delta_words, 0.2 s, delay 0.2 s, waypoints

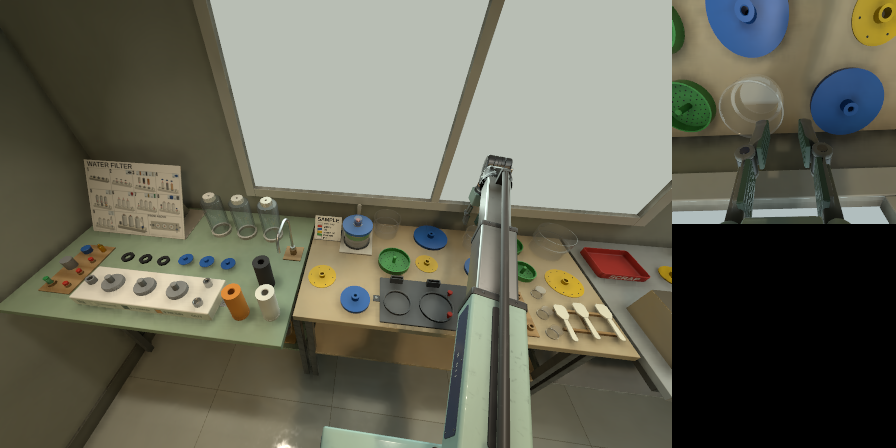R 511 665 746, 0 100 0, -99 0 13, 32. Base. Camera 801, 0 67 74, 100 0 0

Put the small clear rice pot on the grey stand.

R down 50 tipaway 0 B500499500
